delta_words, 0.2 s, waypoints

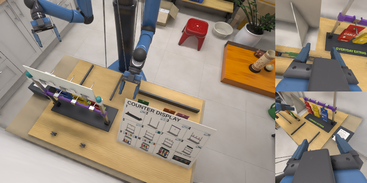R -461 651 661, 38 56 -74, -89 0 -46, 94. L -15 751 390, -27 61 -75, -94 0 34, 72. Base. Camera 1763, 5 88 48, 100 -5 0

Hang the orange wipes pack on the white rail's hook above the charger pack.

R right 0 L right 37 down 2 tipaway 0 B500500500
